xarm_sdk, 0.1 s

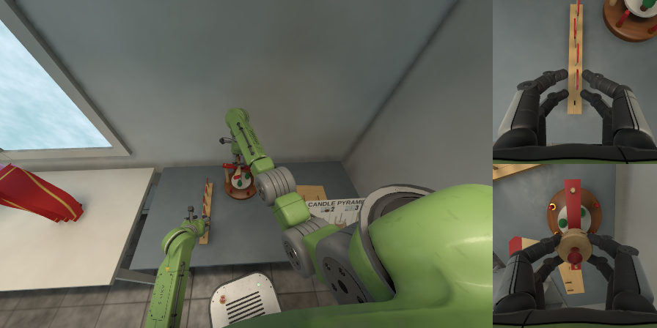R 625 -162 231, 1 -2 -100, 90 -44 1, 34, tips 18 -26 145, 18 25 145, -18 25 146, -18 -24 145. L 425 94 123, 56 -14 -82, -26 -97 0, 20, tips 18 18 146, 18 -18 146, -18 -18 146, -18 17 147. Base. Camera 105 -23 862, 60 -20 -78, -31 -95 0
right.set_servo_cartesian([625.4, -161.6, 231.4, 179.2, 0.9, 63.8])
right.set_gripper_position(231)
right.move_thumb(18.5, -25.6, 145.4)
right.move_index(18.4, 24.6, 145.1)
right.move_middle(-18.4, 25.1, 145.6)
right.move_ring(-18.4, -24.1, 145.4)
left.set_servo_cartesian([425.1, 93.6, 123.4, -179.7, -35.0, -15.0])
left.set_gripper_position(132)
left.move_thumb(18.3, 17.6, 146.3)
left.move_index(18.4, -18.1, 146.2)
left.move_middle(-18.4, -17.5, 146.4)
left.move_ring(-18.4, 17.3, 146.6)
base.move(0.0, 0.0, 0.0)

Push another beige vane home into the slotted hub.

right.set_servo_cartesian([625.8, -161.6, 231.3, 179.2, 0.9, 63.7])
right.set_gripper_position(128)
right.move_thumb(18.2, -1.7, 136.5)
right.move_index(21.4, -10.3, 128.1)
right.move_middle(-15.4, -9.9, 130.6)
right.move_ring(-15.4, 10.9, 127.4)
left.set_servo_cartesian([432.7, 91.5, 101.8, -179.7, -35.0, -15.0])
left.move_thumb(18.3, 16.6, 146.3)
left.move_index(18.4, -17.1, 146.2)
left.move_middle(-18.4, -15.5, 146.4)
left.move_ring(-18.4, 15.3, 146.6)
base.move(0.0, 0.1, 0.0)
